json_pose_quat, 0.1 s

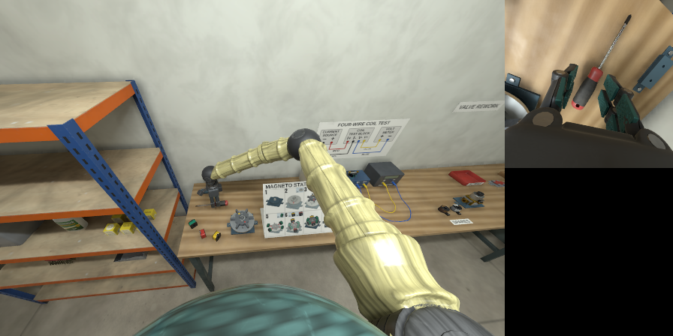R 790 75 62, 5 5 -100, 99 10 6, 48. Base. Camera 132 -18 879, 73 -15 -66, -21 -98 0
{"arm": {"position": [0.790, 0.075, 0.062], "rotation": [0.002, 0.669, 0.743, 0.037], "gripper": 0.048}, "base": [0.000, 0.000, 0.000]}

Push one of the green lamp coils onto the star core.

{"arm": {"position": [0.774, 0.099, 0.068], "rotation": [0.026, 0.535, 0.842, 0.070], "gripper": 0.051}}
